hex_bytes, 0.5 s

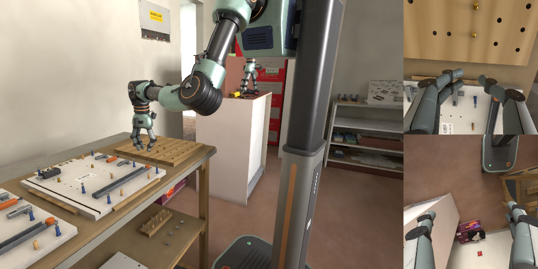R 297 113 1388, 0 100 0, -65 0 -76, 126, tips 0 -75 146, 12 74 147, -12 74 147. L -236 309 849, -2 100 7, 88 5 -47, 26, tips 0 22 145, 12 -21 146, -12 -21 147. Base. Camera 393, 0 29 96, 100 0 0

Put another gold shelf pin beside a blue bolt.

7FC7F6805800800800000800800800800800800800800800B2E80B90B8188147FECB9800800800800800800800800800800800800
